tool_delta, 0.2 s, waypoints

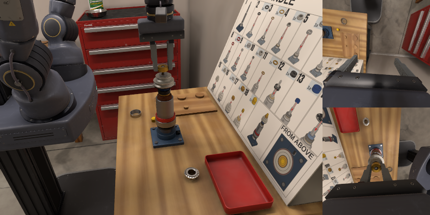R -8 236 611, 0 100 0, -99 0 -12, 28. L -27 140 1022, 0 100 0, -14 0 99, 110. Base. Camera 481, -3 52 86, 100 5 0

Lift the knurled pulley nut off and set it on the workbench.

R500500488500500534472 L500500500500500500500 B501500501
